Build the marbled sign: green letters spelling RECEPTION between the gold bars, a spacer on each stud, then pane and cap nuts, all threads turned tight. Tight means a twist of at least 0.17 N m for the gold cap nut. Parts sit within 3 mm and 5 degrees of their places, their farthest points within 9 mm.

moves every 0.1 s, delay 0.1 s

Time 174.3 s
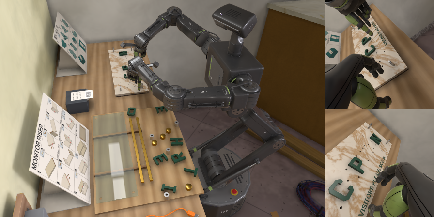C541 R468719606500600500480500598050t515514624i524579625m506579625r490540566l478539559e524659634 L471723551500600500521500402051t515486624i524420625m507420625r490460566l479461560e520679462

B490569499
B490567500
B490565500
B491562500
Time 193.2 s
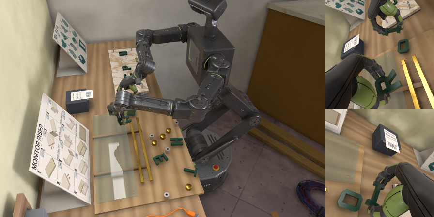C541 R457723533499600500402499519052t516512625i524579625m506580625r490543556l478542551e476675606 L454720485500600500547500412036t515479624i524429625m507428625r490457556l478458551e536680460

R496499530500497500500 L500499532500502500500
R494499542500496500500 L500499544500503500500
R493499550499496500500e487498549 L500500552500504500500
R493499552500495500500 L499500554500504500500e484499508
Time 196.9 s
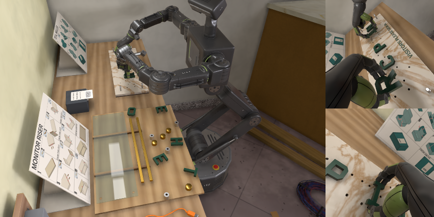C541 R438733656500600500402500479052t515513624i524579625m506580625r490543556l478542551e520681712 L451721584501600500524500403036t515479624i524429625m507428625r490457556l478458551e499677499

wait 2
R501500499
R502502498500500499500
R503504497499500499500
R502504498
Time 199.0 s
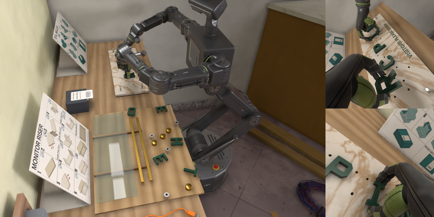C541 R438738655501600499402500480052t516512624i524579625m506580625r490543556l478542551e519682711 L451721583501600500524500403036t515479624i524429625m507428625r490457556l478458551e499677499

R502499500t500498500i500501500m500501500
Rt500497500i500503500m500503500
Rt500494500i500506500m500506500r500499501l500499501
Rt500494500i500508500m500508500r500498504l500498503
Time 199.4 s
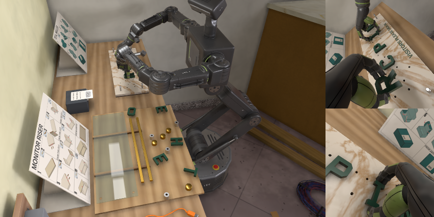C541 R438738655501600499402501480060t516508625i524583625m506583625r490543556l478542551e519682712 L451721584501600500524500403036t515479624i524429625m507428625r490457556l478458551e499677499

R501498499t499497500i500504500m500508500l501498505
R501495499m500507500r500499506l501499503
R501488499t500501500m500504500l501498503
R501483499t500501500m500498500r500500504l501498503
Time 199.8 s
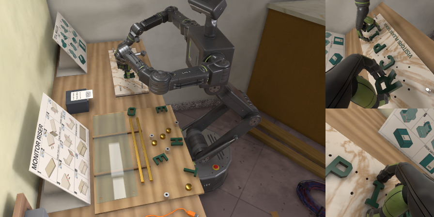C541 R439736655502600499402501480069t515505625i524587625m506591625r490541562l479540556e519682712 L451721584501600500524500403036t515479624i524429625m507428625r490457556l478458551e499677499

R501483499m500496500r500500502
R501486499r500500502l500500502
R501492500
R501497500r500500502
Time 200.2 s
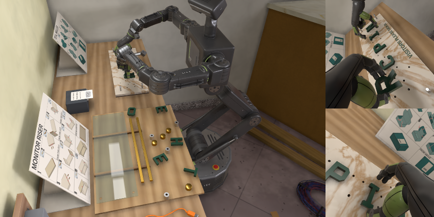C541 R439731655502600499402501480067t515506625i524587625m506588625r490541565l479538559e520681712 L451721583501600500524500403036t515479624i524429625m507428625r490457556l478458551e499677499

Rr500499501l500501501
hold
hold
L502502499
L502506499
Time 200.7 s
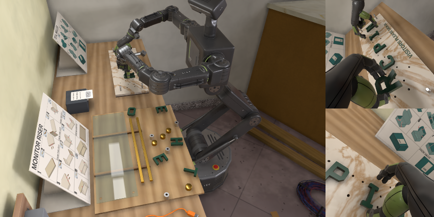C541 R439731655502600499402501480067t515506625i524587625m506588625r490540566l478539559e520681712 L451722584501600500524500403036t515479624i524429625m507428625r490457556l478458551e499677499

L502513499
L502517500501501501500
L502519500
L502519499
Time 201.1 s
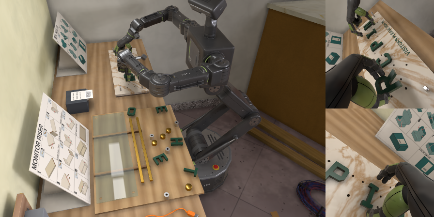C541 R439731655502600499402501480067t515506625i524587625m506588625r490540566l478539560e520681712 L452729584501600501523501403036t515479624i524429625m507428625r490457556l478458551e500682498

L501514499
L501509499
hold
hold
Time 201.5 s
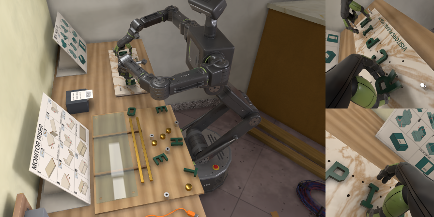C541 R439731655502600499402501480067t515506625i524587625m506588625r490540566l478539560e520681712 L452734584500600501523501403036t515479624i524429625m507428625r490457556l478458551e500685498

hold
L501500500
L501501500501500500500e500498500
L501502499
L501502499t503472492i497515496
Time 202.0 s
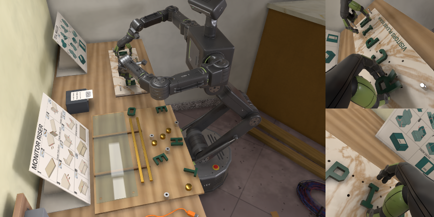C541 R439731655502600499402501480067t515506625i524587625m506588625r490540566l478539560e520681712 L452735584500600502523501403036t515479624i524429625m507428625r490457556l478458551e500684498

L501503500
L501504500
L501504499
L501503499
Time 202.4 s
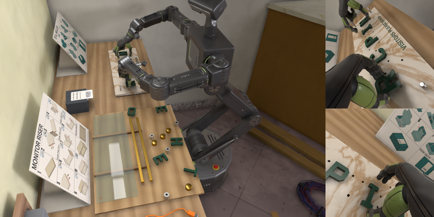C541 R439731655502600499402501480067t515506625i524587625m506588625r490540566l478539560e520681712 L452737584500600501523501403036t516479624i523428625m507429625r490457556l478458551e500685498

L501504499
L501506500
L501508500
L501508499
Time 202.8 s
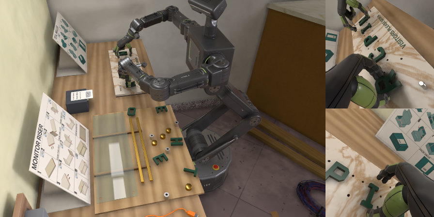C541 R439731655502600499402501480067t515506625i524587625m506588625r490540566l478539560e520681712 L452739584500600502523502403035t516479624i523429625m507429625r490457556l478458551e500687499

L501507499
L501507499
hold
hold
L501503499t501485497i500507498m500507498
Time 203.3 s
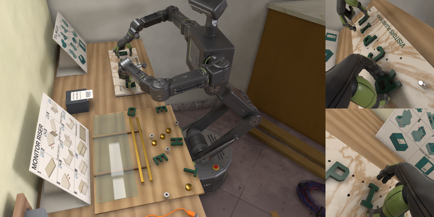C541 R439731655501600499402501480067t515506625i524587625m506588625r490540566l478539560e519681712 L452739584500600502523502403035t516479624i523429625m507429625r490457556l478458551e500687499

L502500499t500499500i500500501m500501500
Lt500502500i500498500m500498500
Lt500504500i499496500m500496500
L502500499t500506500i500493500m500493500r500501502l500501501
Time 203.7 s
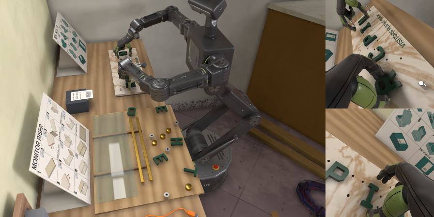C541 R438731655502600499402501480067t515506625i524587625m506588625r490540566l478539560e520681712 L452739584500600501523501403041t516482624i523426625m507427625r490457556l478458551e500687499

Lt500506500r500502506l501503503
L501497499i501497500r500501504l500501504
L501494499r500503504l500501503
L501488499t499500500r500501505l500499504
